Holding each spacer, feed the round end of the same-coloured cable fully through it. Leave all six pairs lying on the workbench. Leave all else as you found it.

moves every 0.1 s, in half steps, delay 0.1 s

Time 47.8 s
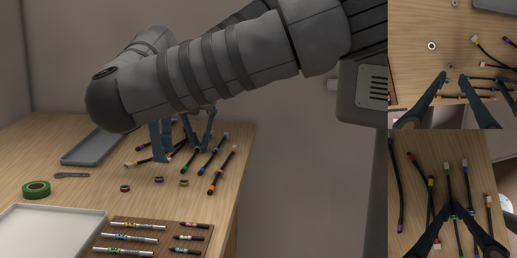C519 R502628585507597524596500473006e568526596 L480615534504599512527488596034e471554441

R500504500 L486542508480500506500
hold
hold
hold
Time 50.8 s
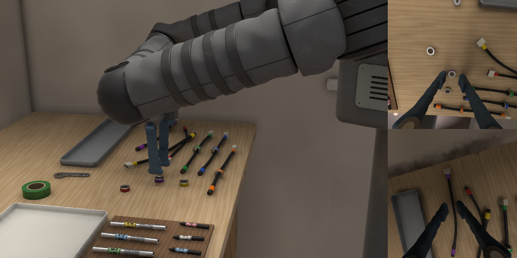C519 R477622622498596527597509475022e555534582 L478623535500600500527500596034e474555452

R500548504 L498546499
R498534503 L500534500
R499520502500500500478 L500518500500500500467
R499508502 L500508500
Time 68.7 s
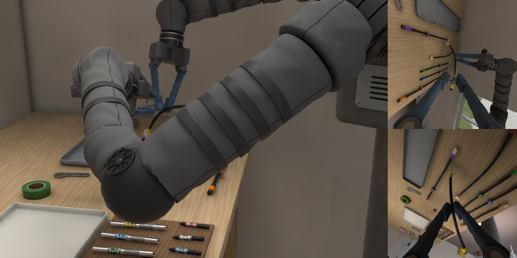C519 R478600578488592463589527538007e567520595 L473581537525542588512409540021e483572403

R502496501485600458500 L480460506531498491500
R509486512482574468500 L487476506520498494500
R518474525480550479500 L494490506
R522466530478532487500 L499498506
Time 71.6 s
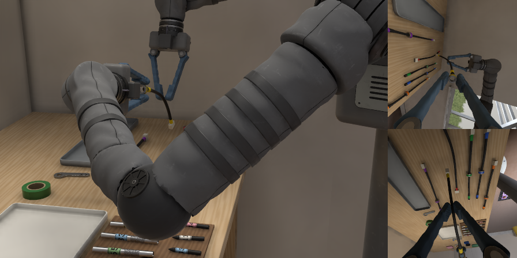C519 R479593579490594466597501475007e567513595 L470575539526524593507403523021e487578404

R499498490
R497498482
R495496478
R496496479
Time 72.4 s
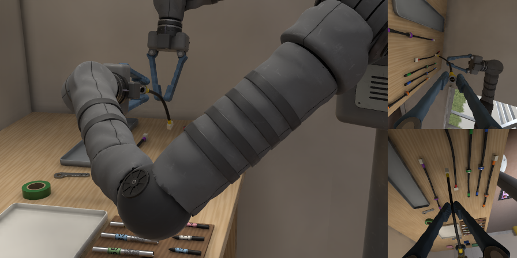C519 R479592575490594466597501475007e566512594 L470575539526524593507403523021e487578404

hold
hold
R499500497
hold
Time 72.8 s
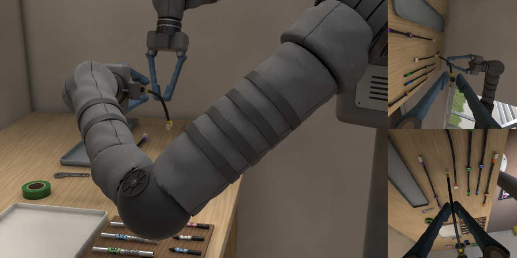C519 R478591573490594466597501475007e566512594 L470575539526524593507403523021e487578404

hold
R500500500
R499500497
R497496486
R494492471e492486490
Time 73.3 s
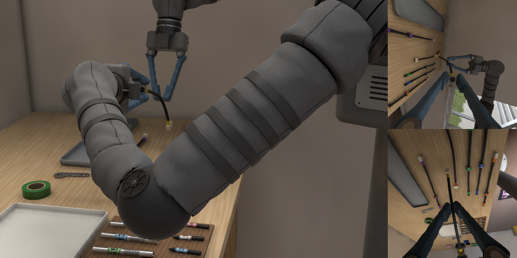C519 R478591573490594466597501475007e566512594 L470575539526524593507403523021e487578404

R489488456
R488486446
R486482438
R487480433
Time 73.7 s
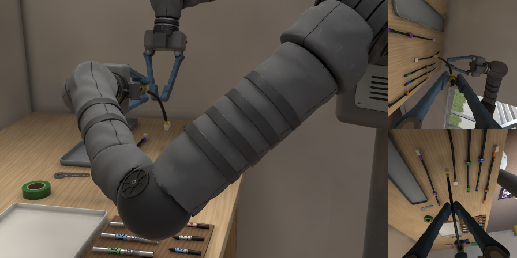C519 R477590567490594466597501475007e564509592 L470575539526524593507403523021e487578404

R483478431
R485478432 L500500500500500500537
R486480438
R488482451 L501500503
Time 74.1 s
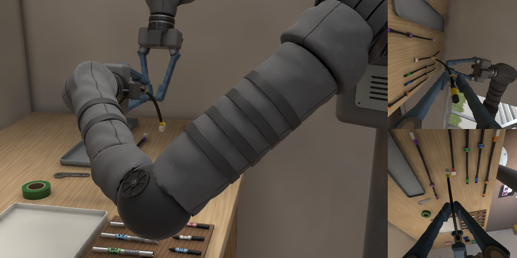C519 R474587557490594466597501475007e561507589 L470575539526524593507403523021e487578404

R492488467
hold
hold
hold
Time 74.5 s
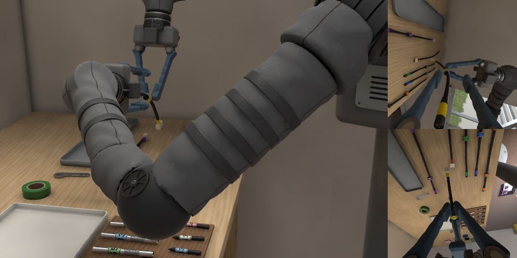C519 R473585550490594466597501475007e559506587 L470575539526524593507403523058e487578405

hold
hold
hold
hold
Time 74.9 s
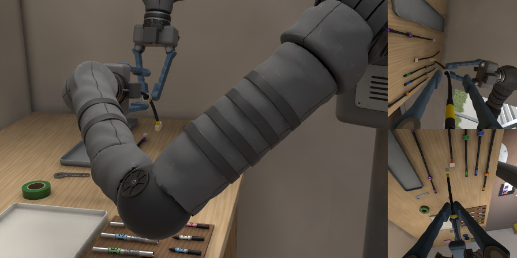C519 R473584550490594466597501475007e559506587 L470575539526524593507403523058e487578405

hold
R506504518 L494494475
R509510538 L489488449
R514516562 L481480423
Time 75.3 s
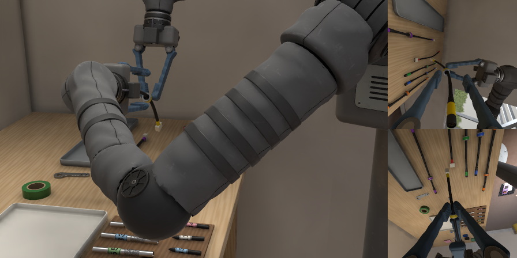C519 R473585551490594466597501475007e560506587 L470575538526524594507403523058e487578404

R517522580 L480482413497500501500
R515534595 L482498426486500503500
R512548608 L484522446475502506500
R505566611500502500500 L487544471464502509500e474456489
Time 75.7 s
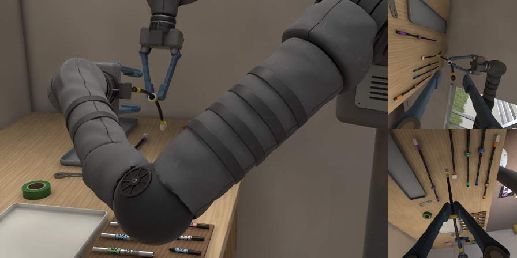C519 R475589564490594466597501475007e563508591 L467573525525528593508404527058e488573393

R502584604499504497500 L489560487456502511476e468460511
R501604583 L490568497452500513500
R500618554503504499500 L491570499450500514500
R500616528514502497500 L488570500450500514500
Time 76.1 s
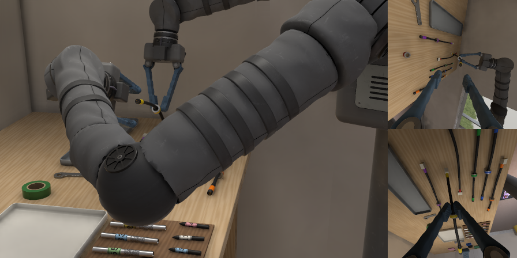C519 R476602580491593465597500474007e562518591 L465582523524550583513413548058e484567393

R498600511527502493500 L488568500448498516500
R497576501538500491500 L488568500448498516500
R498556496545500487500 L489566498448498516500
R498542496548500487500 L491566499450500514500
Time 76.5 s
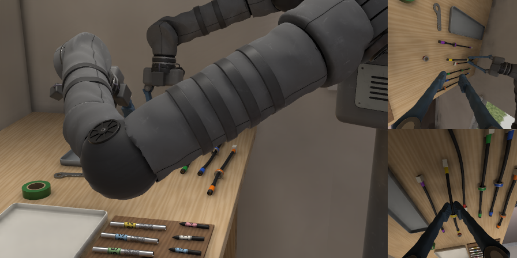C519 R476618582495597478596499473006e558526587 L463593523519572566519431570034e478562401

R498536496549500488500 L489568498450500514500
R497536493548500490500 L491566499451500515500
R499532495547500489500e459508440 L489566498450500517500
R498526496539500489500e466516444 L489566498450500517500
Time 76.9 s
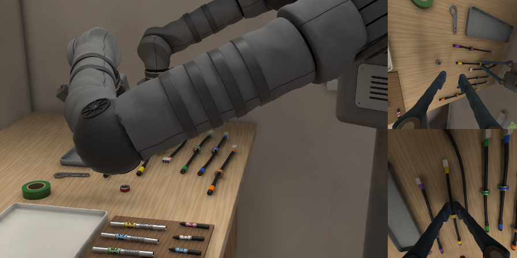C519 R476624581501600505596500473006e551524579 L462604523513589544524454585034e473559412

R498520496531500491500e472520453 L489566498448500516500
R498514499525500494500e480518464 L491564499450500514500
R499510497516500496512e487514476 L491562499451500515500
R499508497511500497500e492510486 L494552499458500512500
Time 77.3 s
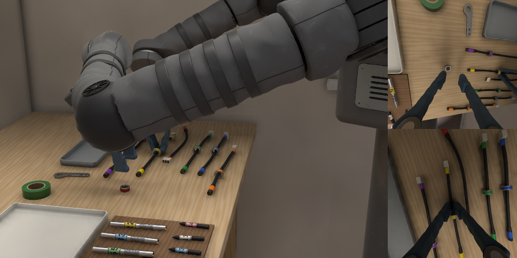C519 R475627580506597522596500473006e546527571 L461615523506598518526481594034e471556427

L494540499468500511500
L496524500480500506500
R500502500
hold
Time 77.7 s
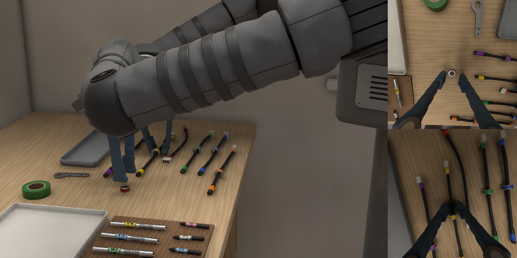C519 R475628580507597525596500473018e545528569 L460621523501600501527499596034e471555439

hold
L500500500499500502500
hold
L500500500
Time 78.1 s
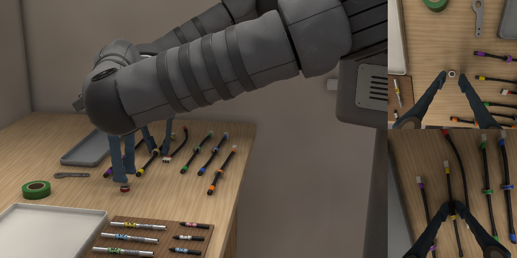C519 R475628580507597525596500473018e545528569 L460621523500600500527500596034e471555440

hold
hold
R500474500
R503448502497500501504
R513432513488496504500
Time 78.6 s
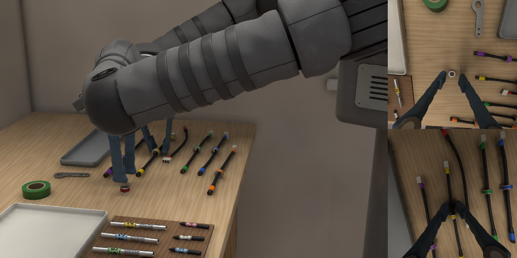C519 R475627580507597525596500473018e546528569 L460621523500600500527500596034e471555440

R528436524476490509500
R540450534465484512500
R547462535459482513500
R545472534461484511500
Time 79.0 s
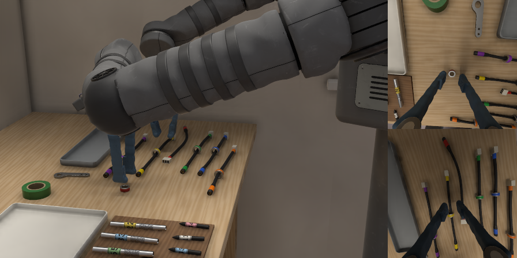C519 R480617584502599513598501478022e553519580 L460621523500600500527500596034e471555440

R538478530466480510500
R527486521477460507500
R514494511489432507500
R505498503499402506500
